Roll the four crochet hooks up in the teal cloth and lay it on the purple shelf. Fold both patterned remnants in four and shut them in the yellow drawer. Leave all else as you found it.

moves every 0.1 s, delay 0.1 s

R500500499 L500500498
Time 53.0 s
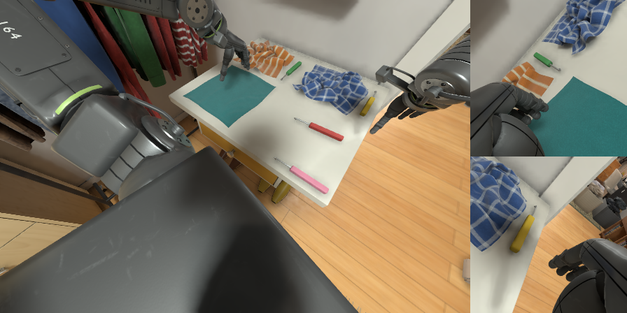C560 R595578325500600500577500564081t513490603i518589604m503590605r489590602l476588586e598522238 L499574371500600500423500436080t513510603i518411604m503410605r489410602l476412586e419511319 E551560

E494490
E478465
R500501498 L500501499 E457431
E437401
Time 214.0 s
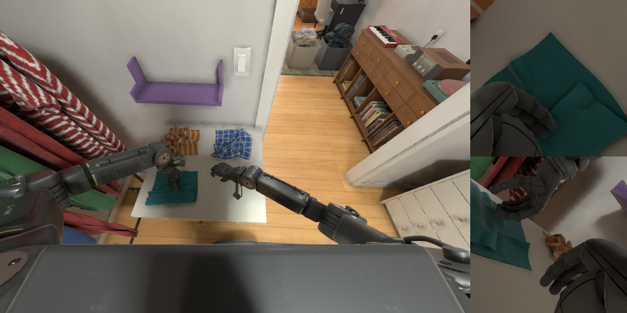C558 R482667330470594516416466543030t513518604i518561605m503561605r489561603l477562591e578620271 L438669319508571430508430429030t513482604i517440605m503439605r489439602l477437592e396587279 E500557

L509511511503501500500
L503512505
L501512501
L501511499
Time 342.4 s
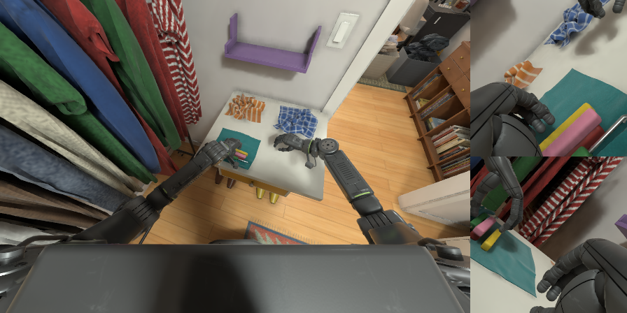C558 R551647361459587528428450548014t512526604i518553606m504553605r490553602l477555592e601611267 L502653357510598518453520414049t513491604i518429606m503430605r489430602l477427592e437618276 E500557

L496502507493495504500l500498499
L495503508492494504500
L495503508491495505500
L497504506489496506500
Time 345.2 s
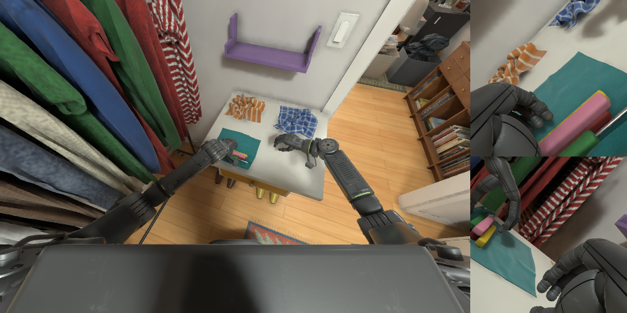C558 R551647361459587528428450548014t512526604i518553606m504553605r490553602l477555592e601611267 L498654357507599515461517410058t513496604i518425605m503425605r489425602l477426592e435616279 E500557

L496500496514500494500
L496501494510500496500
L496501493507500497500
L496502492505500498500
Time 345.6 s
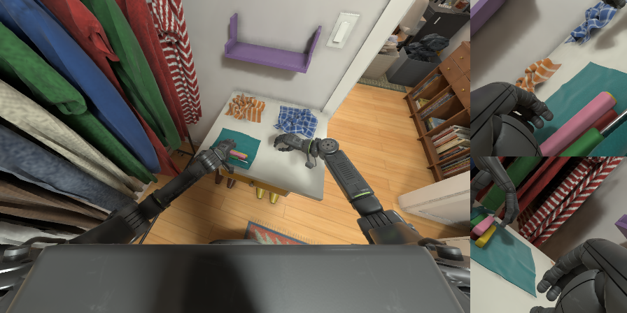C558 R551647361459587528428450548014t512526604i518553606m504553605r490553602l477555592e601611267 L496654356513594531462534414058t513496604i518425605m503425605r489425602l477426592e432619271 E500557

L496502492
L496501491503500499500
L496501491503500499500
L496501490503500499500
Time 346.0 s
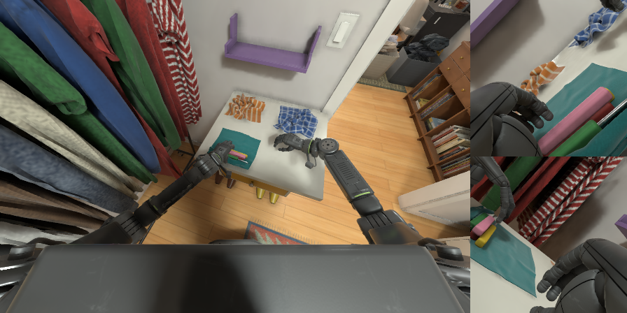C558 R551647361459587528428450548014t512526604i518553606m504553605r490553602l477555592e601611267 L495654354515593535463538415058t513496604i518425605m503425605r489425602l477426592e430621266 E500557

L496501491502500499500
L496501490502500499500
L496501491502500499500
L497501490503500499500e482496488
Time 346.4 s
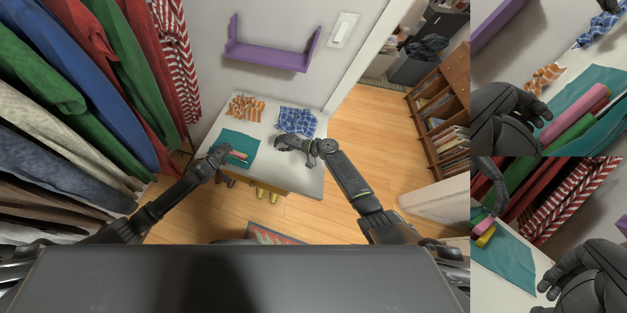C558 R551647361459587528428450548014t512526604i518553606m504553605r490553602l477555592e601611267 L493654351516591537463541416058t513496604i518425605m503425605r489425602l477426592e428621262 E500557

L497502490503500499500
L497502490503500499500
L497503490503500499500
L497503490503500499500
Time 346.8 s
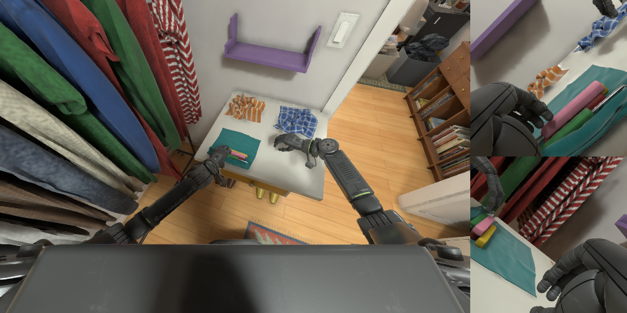C558 R551647361459587528428450548014t512526604i518553606m504553605r490553602l477555592e601611268 L491654347518589541464545418058t513496604i518425605m503425605r489425602l477426592e426622257 E500557

L497503490503500499500
L497502490503500499500
L497502489503500499500
L497502488503500498500
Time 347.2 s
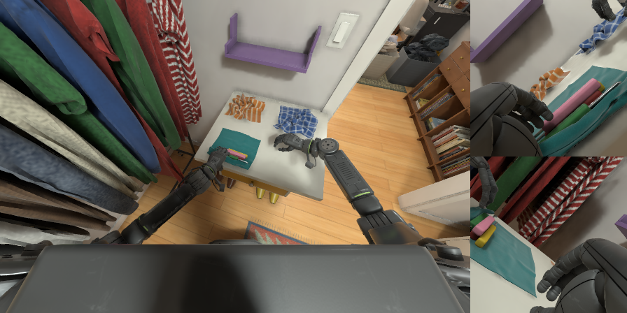C558 R551647361459587528428450548014t512526604i518553606m504553605r490553602l477555592e601611268 L490654344519588544465548420058t513496604i518425605m503425605r489425602l477426592e425622253 E500557

L497502488503500498500
L497503488504500498500
L497503490
L498502493
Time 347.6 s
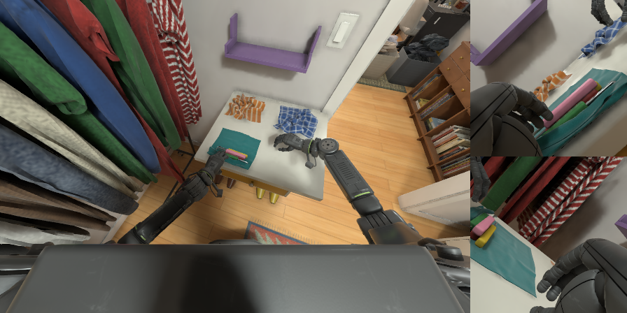C558 R551647361459587528428450548014t512526604i518553606m504553605r490553602l477555592e601611268 L489655341521586547466552422058t513496604i518425605m503425605r489425602l477426592e425623247 E500557

L500501496501500500500
L501501498
hold
hold
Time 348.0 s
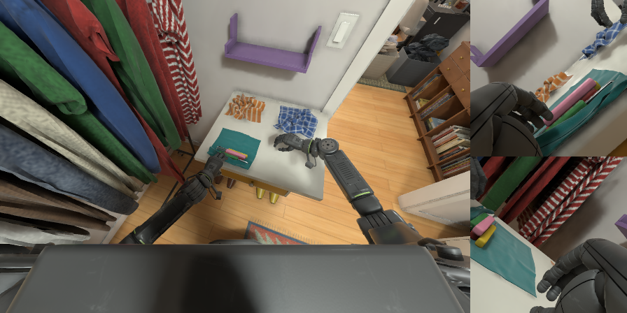C558 R551647361459587528428450548014t512526604i518553606m504553605r490553602l477555592e601611268 L488655339521585548466553422058t513496604i518425605m503425605r489425602l477426592e425623245 E500557

L498498501
L495493503499501500500
L491487506499502501500
L489484509498502501500
L488485514498502502500
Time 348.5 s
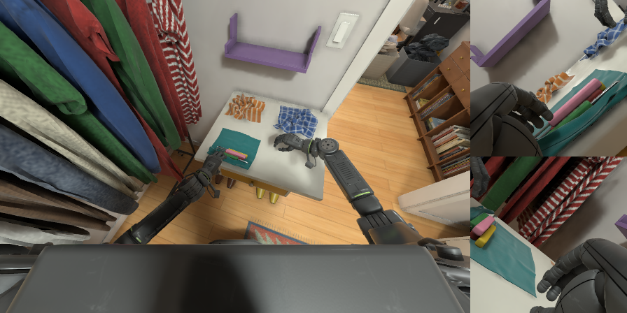C558 R551647361459587528428450548014t512526604i518553606m504553605r490553602l477555592e601611268 L486652341521586547464552422058t513496604i518425605m503425605r489425602l477426592e420620248 E500557

L489487519497502501500
L490491523498501501500
L491494527498500501500
L492495528498500501500
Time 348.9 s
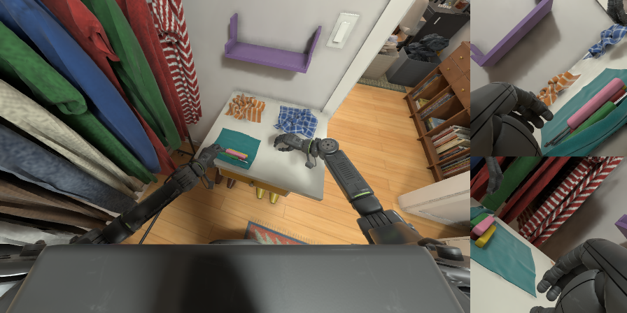C558 R551647361459587528428450548014t512526604i518553606m504553605r490553602l477555592e601611268 L482648346521587544462549421058t513496604i518425605m503425605r489425602l477426592e415617255 E500557

L492496529498500501500
L492495529498500501500
L493496528498500501500
L496498526498500501500
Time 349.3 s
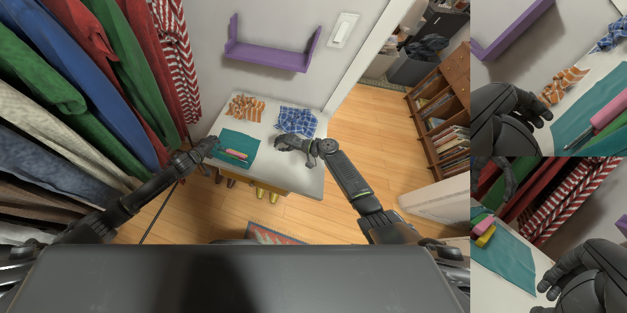C558 R551647361459587528428450548014t512526604i518553606m504553605r490553602l477555592e601611267 L478646357520588542462547420058t513496604i518425605m503425605r489425602l477426592e414613265 E500557

L498500524498500501500
L501502522498500502500
L502503521
L503504520498500501500
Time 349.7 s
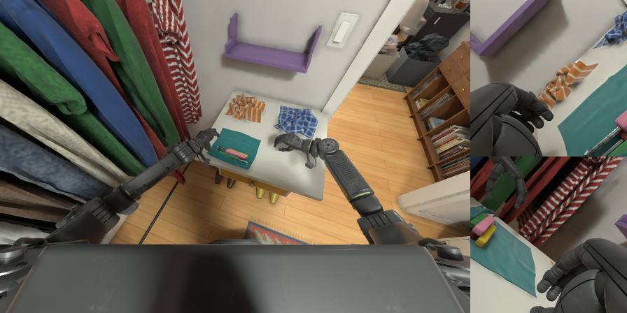C558 R551647361459587528428450548014t512526604i518553606m504553605r490553602l477555592e601611267 L477646366519590540461544419058t513496604i518425605m503425605r489425602l477426592e415610273 E500557

L503504519498500501500
L503504518498500501500
L503505517
L503508511499500501500
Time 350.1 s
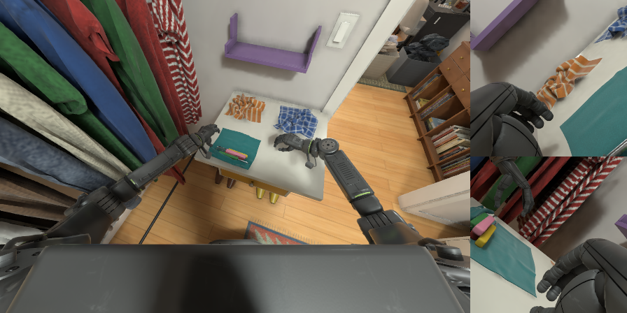C558 R551647361459587528428450548014t512526604i518553606m504553605r490553602l477555592e601611267 L477647373518591538461542418058t513496604i518425605m503425605r489425602l477426592e417607279 E500557

L503509506
L503510502
L502510499
L501508495
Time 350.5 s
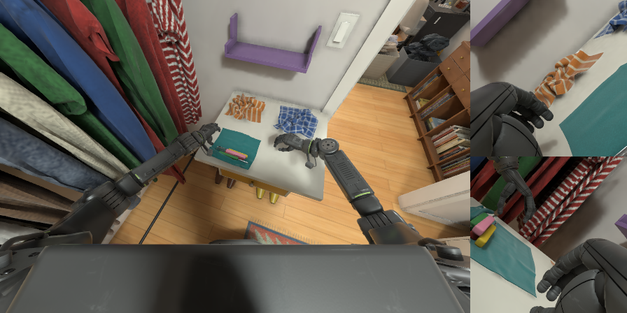C558 R551647361459587528428450548014t512526604i518553606m504553605r490553602l477555592e601611267 L477650376518591537461541418058t513496604i518425605m503425605r489425602l477426592e420607282 E500557

L499505492501500500500
L499503489
L498503488
L498502488501500500500
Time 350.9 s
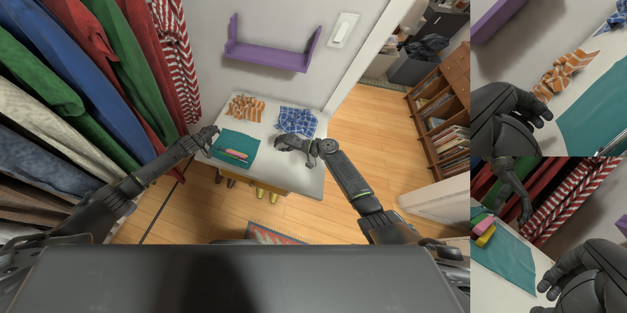C558 R551647361459587528428450548014t512526604i518553606m504553605r490553602l477555592e601611267 L477652374518591537461541418058t513496604i518425605m503425605r489425602l477426592e420608280 E500557

L498503488
L499502488501500499500
L499502488501500499500
L499502488
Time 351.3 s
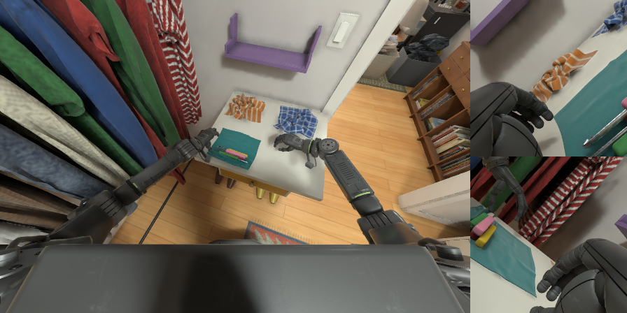C558 R551647361459587528428450548014t512526604i518553606m504553605r490553602l477555592e601611267 L476652371518591538461542418058t513496604i518425605m503425605r489425602l477426592e418610276 E500557

L499502487502500500500
L499502487
L499502487502500499500e484495488
L499503488e484495489
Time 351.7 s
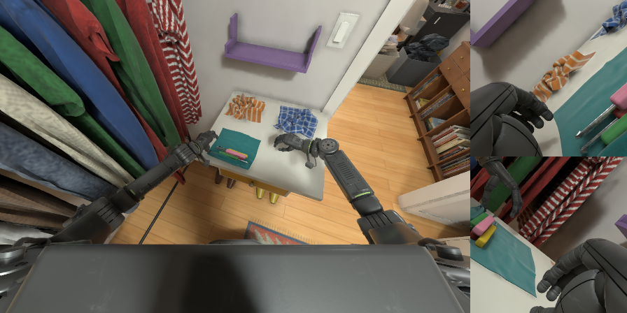C558 R551647361459587528428450548014t512526604i518553606m504553605r490553602l477555592e601611267 L475652367519590540461544419058t513496604i518425605m503425605r489425602l477426592e417611272 E500557

L499502488e485496489
L501502488501501500500
L503502488
L504502488501500500500
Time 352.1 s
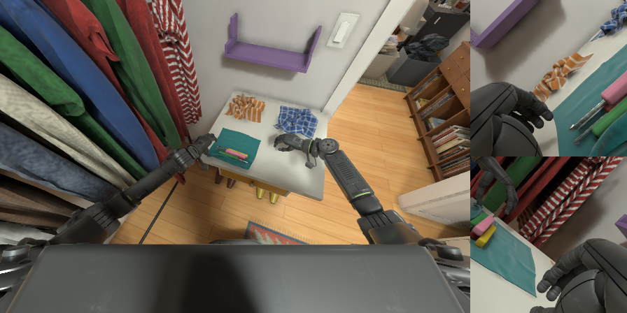C558 R551647361459587528428450548014t512526604i518553606m504553605r490553602l477555592e602611267 L474653363520589541462545420058t513496604i518425605m503425605r489425602l477426592e415612268 E500557

L505502488
L506502489501500499500
L506502489
L509501491
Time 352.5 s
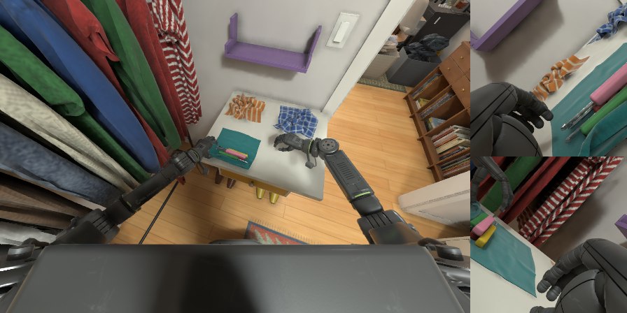C558 R551647361459587528428450548014t512526604i518553606m504553605r490553602l477555592e602611267 L476653359520588542462547420058t513496604i518425605m503425605r489425602l477426592e415614264 E500557

L511501492
L513501493
L512501494
L509501495
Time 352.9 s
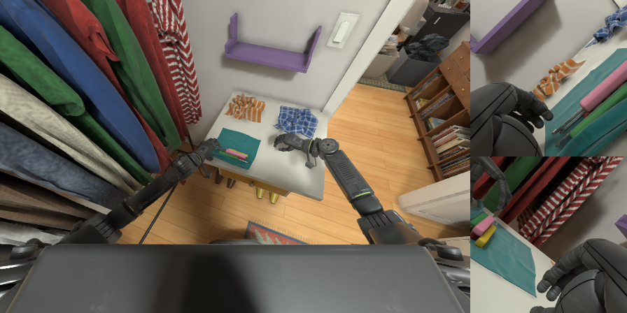C558 R551647361459587528428450548014t512526604i518553606m504553605r490553602l477555592e602611267 L478653357520588542462547420058t513496604i518425605m503425605r489425602l477426592e417615263 E500557

hold
hold
hold
L505501497
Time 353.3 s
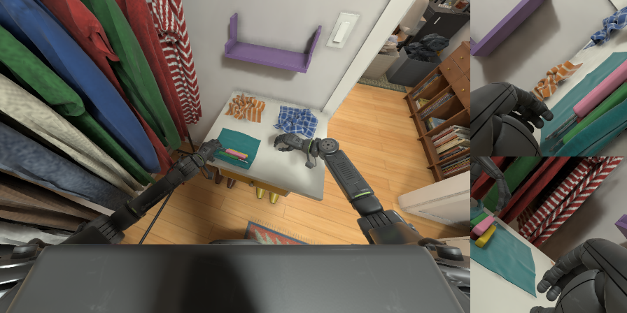C558 R551647361459587528428450548014t512526604i518553606m504553605r490553602l477555592e601611267 L480653356521588542462547420058t513496604i518425605m503425605r489425602l477426592e418616262 E500557

L509501495
L512501494
L513501494
L511501495
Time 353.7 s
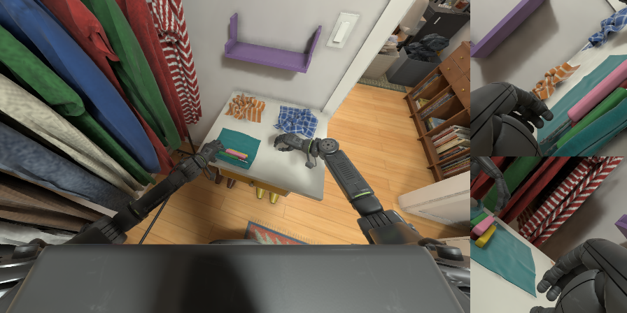C558 R551647361459587528428450548014t512526604i518553606m504553605r490553602l477555592e601611267 L483653354521588542462547420058t513496604i518425605m503425605r489425602l477426592e419617262 E500557

L509501496
L506501497
hold
hold
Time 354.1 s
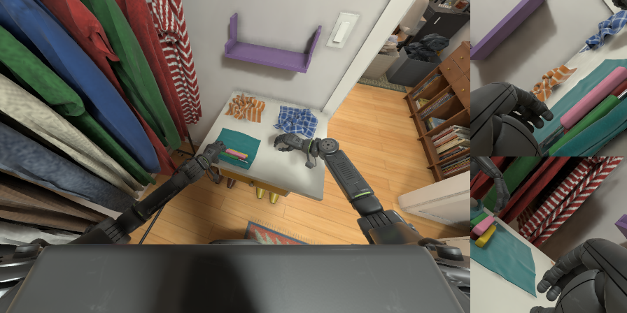C558 R551647361459587528428450548014t512526604i518553606m504553605r490553602l477555592e601611267 L485653353520588542462547420058t513496604i518425605m503425605r489425602l477426592e421619261 E500557

hold
L500501499498500502500
L498500498494499503500
L497499497490499505500
L495499496487499507500
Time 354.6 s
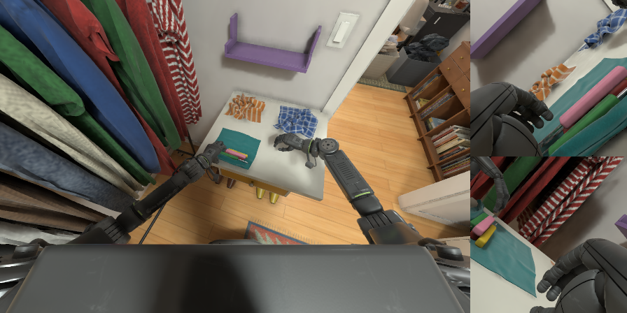C558 R551647361459587528428450548014t512526604i518553606m504553605r490553602l477555592e601611268 L485653353518590539462543418058t513496604i518425605m503425605r489425602l477426592e420617263 E500557

L495500495485499508500
L496501495486499507500
L498503496488500506500
L499506497491500504500
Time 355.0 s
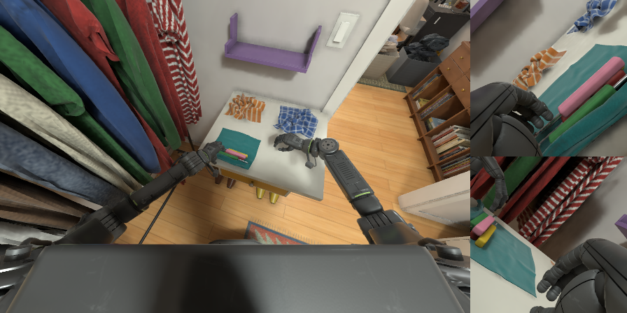C558 R551647361459587528428450548014t512526604i518553606m504553605r490553602l477555592e601611267 L483653351511596525460528413058t513496604i518425605m503425605r489425602l477426592e418614268 E500557

L500507498493500503500
L501507497495500503500
L500505496496500502500
L499503493
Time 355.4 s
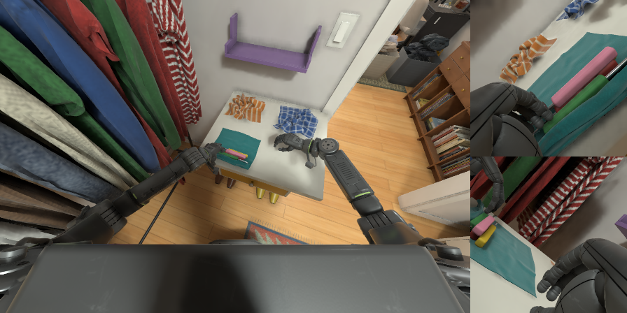C558 R551647361459587528428450548014t512526604i518553606m504553605r490553602l477555592e601611267 L482655350507598516459517410058t513496604i518425605m503425605r489425602l477426592e418613272 E500557

L499502492498500501500
L499502491
L500503492
L500504492
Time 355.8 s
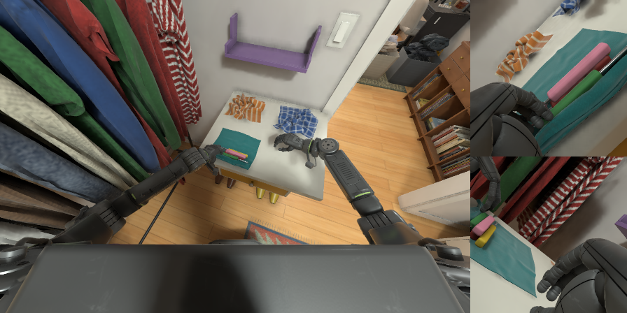C558 R551647361459587528428450548014t512526604i518553606m504553605r490553602l477555592e601611267 L481656348506599513459515410058t513496604i518425605m503425605r489425602l477426592e417612271 E500557

L500505493
L501506493
L501506493
L501505492
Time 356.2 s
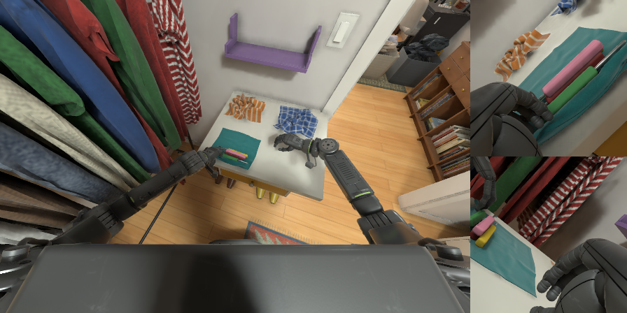C558 R551647361459587528428450548014t512526604i518553606m504553605r490553602l477555592e601611267 L481657346506599513459514410058t513496604i518425605m503425605r489425602l477426592e417613269 E500557

L501504492
L502504492
L502504492
L502503491
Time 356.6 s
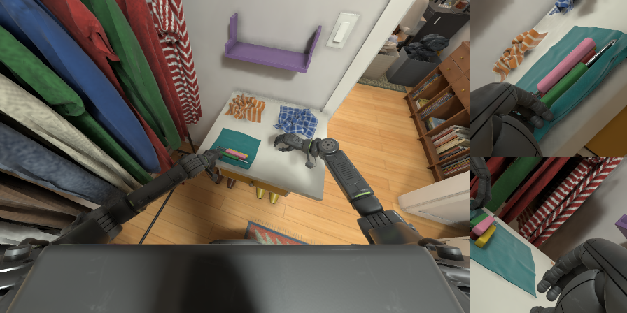C558 R551647361459587528428450548014t512526604i518553606m504553605r490553602l477555592e601611267 L481658344506599513459514410058t513496604i518425605m503425605r489425602l477426592e416613267 E500557

L502502491
L503502491e486492494
L503502491e486492494
L503502492e487493494
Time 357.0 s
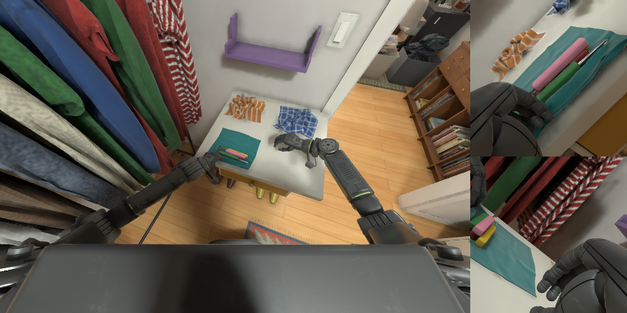C558 R551647361459587528428450548014t512526604i518553606m504553605r490553602l477555592e601611267 L481659341506599513459514410058t513496604i518425605m503425605r489425602l477426592e416614265 E500557

L502502492e488495493
L502501494
hold
hold
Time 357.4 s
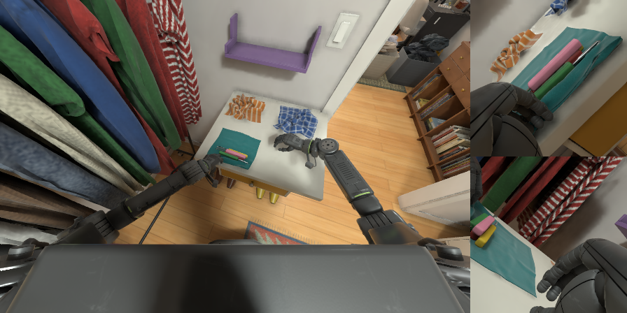C558 R551647361459587528428450548014t512526604i518553606m504553605r490553602l477555592e601612268 L481659338506599513459514410058t513496604i518425605m503425605r489425602l477426592e415614264 E500557

hold
R499501497499502499500t500498500i500503500m500503500r500502500l500503500 L501500498t500496500i500502500m500503500r500503500l500501500
R496500493497505497500t500492500i500508500m500508500r500508500l500508500 L501499498501501499500t500494500i500505500m500505500r500505500l500503500
R491499488495509494500t500487500i500513500m500513500r500510500l500512500 L501498497503501499500t500494500m500505500r500505500l499502499
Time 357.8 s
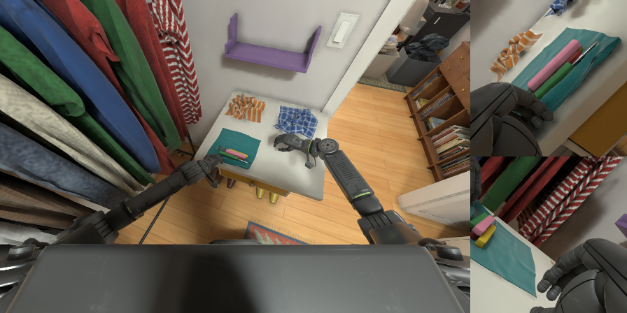C558 R551647360460587527428451549017t512525604i518554606m504554605r490554602l477556592e602611267 L481659338506599513459514410055t513494604i518426605m503426605r489426602l478429593e415614264 E500557

R487498484493512493500t500488500i500511500m500511500r500510500l500511500 L500497496504502498500t500496500i500505500m500505500r500505500
R484496482493514493500m500507500r500508500 L500496495504502498500t500497500i500501500m500501500r500506500l499502499
R483495481492515493500 L500496495504502498500t500493500i500503500m500501500r500505500l500503499
R483495481492515493500 L500496496504502498500t500499500i500501500r500501500l501500500
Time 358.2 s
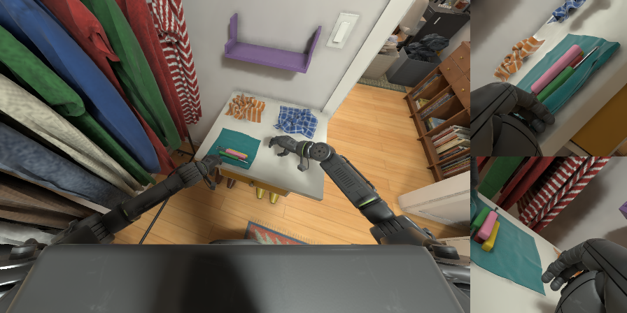C558 R546646355472593525432462563042t512512604i518566606m504566605r490566603l476569592e607609263 L481657337508598517457519412045t513489604i518431605m503431605r489433602l477431592e413613262 E500557

R484495482493515493500 L500496496505502498500t500496500i500504500m500502500r500498500l500499500
R484497482494516494500 L500496496505502498500t499503500i500501500r500498500l500498500
R483498482496517496500 L500496496505502498500
R483500482498518498500 L500496497505502497500i500499500
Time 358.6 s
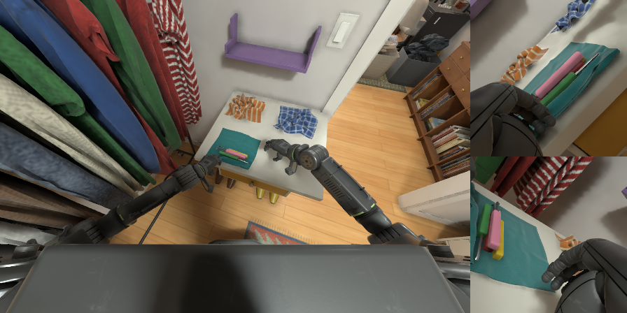C558 R540644349483596522442473577043t512512604i518567606m504567605r490568602l476569592e606611259 L481656336511597523456525414041t513487604i518434605m503433605r489433602l477431592e411613260 E500557

R482502482501518500500 L501498498505503497500t500501500
R481503482502519501500 L502498499506503496500
R480503481503519501500 L503499499506503496500
R480504481503519501500 L503499499506503496500
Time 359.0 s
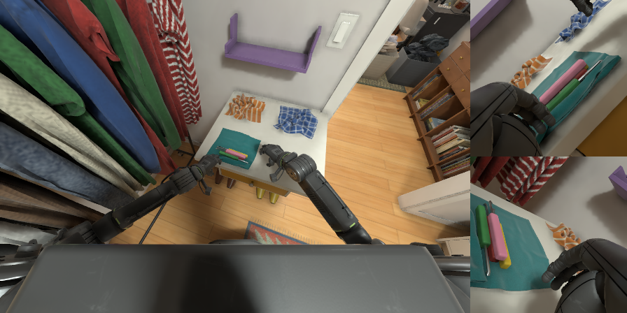C558 R533644342489596525461473588043t512512604i518567606m504567605r490568602l476569592e595620251 L481654336516595528454533417043t512488604i518433605m503433605r489433602l477431592e410613257 E500557

R480504481504518501500 L502499499506503496500
R481506486508514502500 L502499500507504496500
R482508491512509502500e459509477 L502500500507504496500
R484511494516505502500e471505480 L503500500507503496500
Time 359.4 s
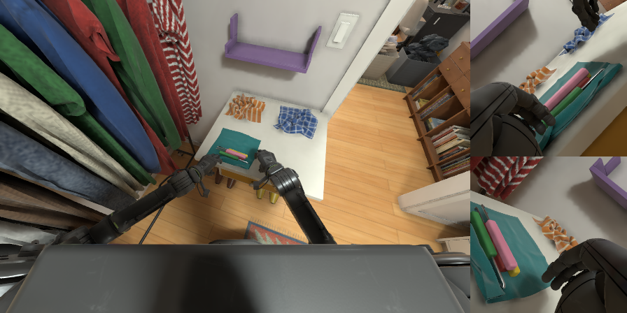C558 R526645337492594533479466592043t512512604i518567606m504567605r490568602l476569592e579627240 L482654337522591535453541422043t512488604i518433605m503433605r489433602l477431592e409613255 E500557

R484512495517504503500e474503482 L503499501506503496500
R484512495518503503500e469503481 L503499500506503496500
R483512496518503503500e462502480 L502499500506504496500
R483511496518503503500e453501478 L502500500507503496500
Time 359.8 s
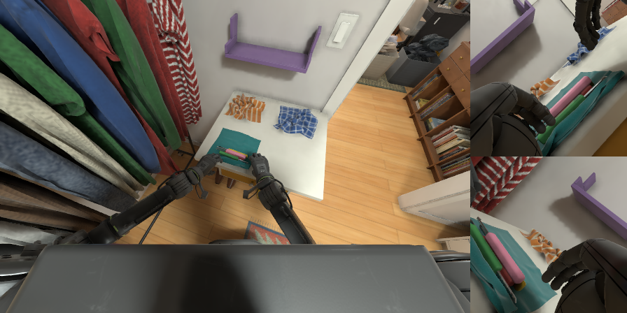C558 R520648337491585552486447584043t512512604i518567606m504567605r490568602l476569592e573627232 L482653337528587541452549427043t512488604i518433605m503433605r489433602l477431592e409613253 E500557

R485511497518502503500e443498478 L502499500507503496500
R489511499517501502500e443497482 L503499500507503496500
R493512501515500502500e462498494 L503499500506503496500
R496512502511499501500e489502508 L502500500505503496500
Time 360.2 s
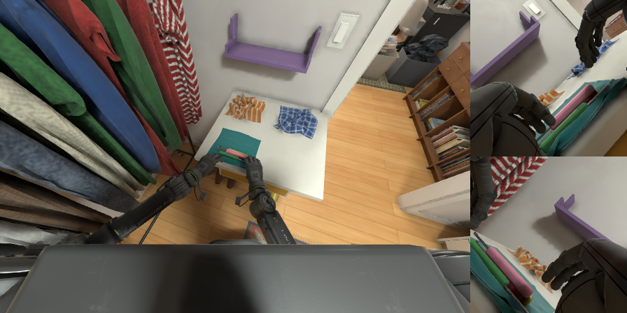C558 R515651337490572569490430571043t512512604i518567606m504567605r490568602l476569592e560627224 L483652338534582546452557434043t512488604i518433605m503433605r489433602l477431592e410614250 E500557

R499508502509499501500 L502500500504502497500
R501505501
hold
hold
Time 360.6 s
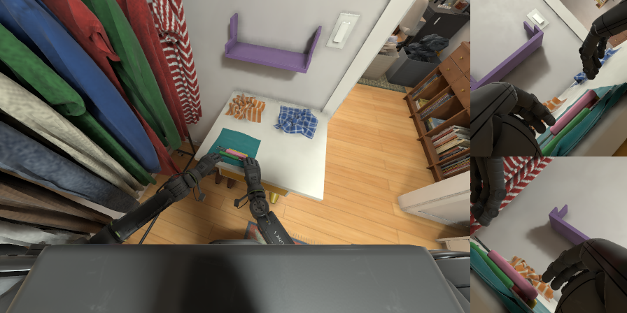C558 R514653338489565575490424564043t512512604i518567606m504567605r490568602l476569592e562628227 L483652338537579549452561437043t512488604i518433605m503433605r489433602l477431592e411615248 E500557

hold
hold
L502501499
hold
hold
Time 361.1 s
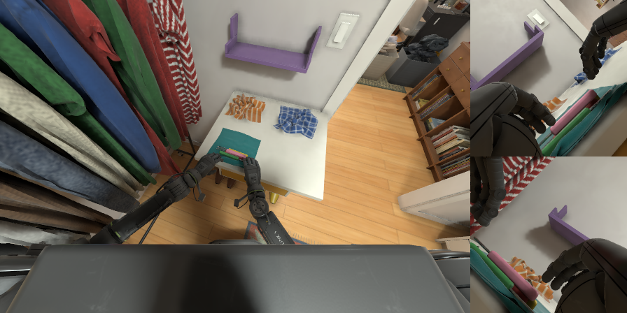C558 R514653338489565575490424564043t512512604i518567606m504567605r490568602l476569592e563628227 L483652338537579549452562437043t512488604i518433605m503433605r489433602l477431592e411615248 E500557

R502502499
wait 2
R501502500
R501502501e493501507
R500502502e495502509
R500503503e495502511
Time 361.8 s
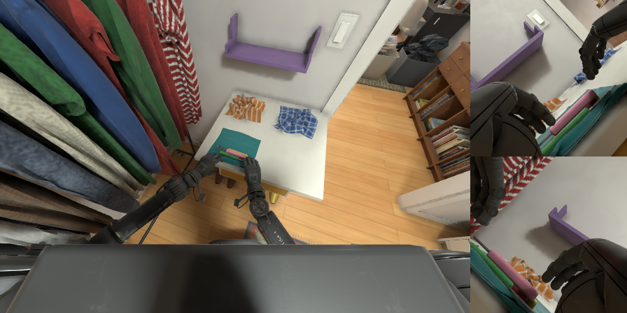C558 R514653338489565575490424564043t512512604i518567606m504567605r490568602l476569592e565628229 L483652338537579549452562437043t512488604i518433605m503433605r489433602l477431592e411615248 E500557

R500503504e493502510
R500503504e493502510
R500502504e493502511
R500502504e493502511
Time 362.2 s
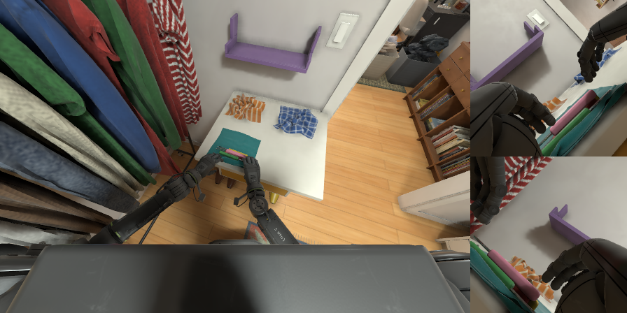C558 R514654340489565575490424564043t512512604i518567606m504567605r490568602l476569592e566628231 L483652338537579549452562437043t512488604i518433605m503433605r489433602l477431592e411615248 E500557

R501502504e493501511
R501502504e493501511
R500501504501500500500e494502511
R500501504e495502512
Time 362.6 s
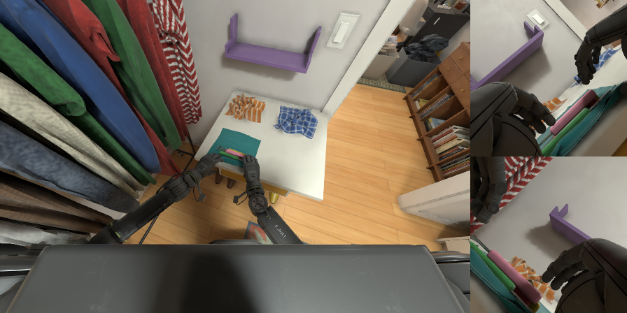C558 R513654342489565575490424564042t512512604i518567606m504567605r490568602l476569592e568628234 L483652338537579549452561437043t512488604i518433605m503433605r489433602l477431592e411615248 E500557

R501499503502500501500t501499500e496502512
R501498502503500501500e497501512
R501498502504500501500e498501512
R502497502e497501512
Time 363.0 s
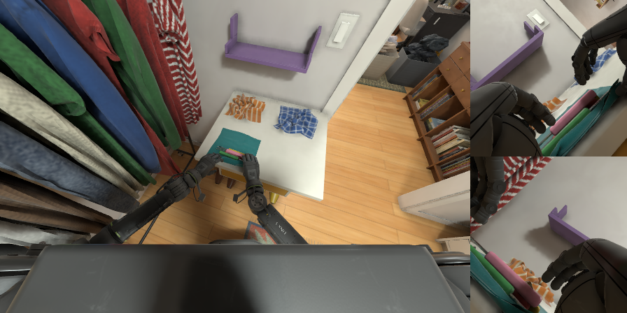C558 R513653343489563577491422562043t513511604i518567606m504567605r490568602l476569592e571628238 L483652338537579549452562437043t512488604i518433605m503433605r489433602l477431592e411615248 E500557

R502498501503500500500t499500500
R502497501503500500500
R502498500
R502499500
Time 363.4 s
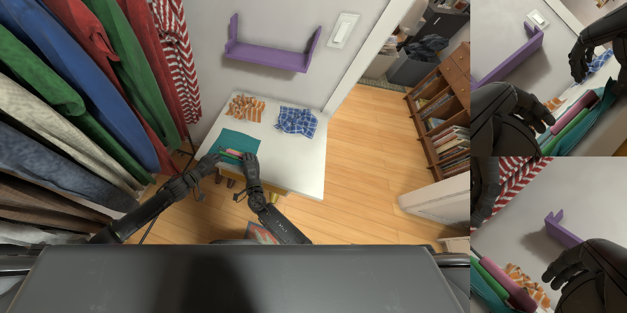C558 R513651344489560579491420559043t513511604i518567606m504567605r490568602l476569592e573628241 L483652338537579549452562437043t512488604i518433605m503433605r489433602l477431592e411615248 E500557

R501500500501500500500
hold
hold
hold
